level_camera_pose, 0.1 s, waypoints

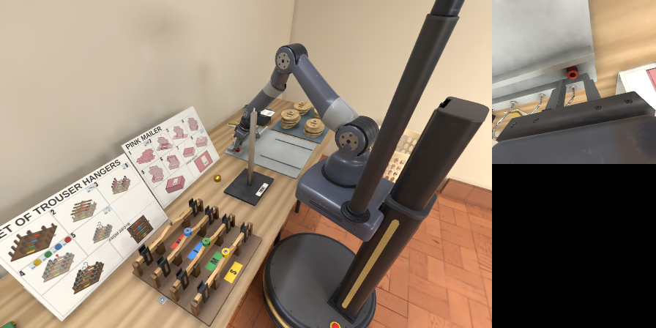R -16 725 1125, -28 95 16, -49 0 -87, 35. Base. Camera 776, 2 60 80, 100 -4 0
R496681531472595516451500413035 B500500500

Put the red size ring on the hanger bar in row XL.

R496686532473595516451501413035 B500499500
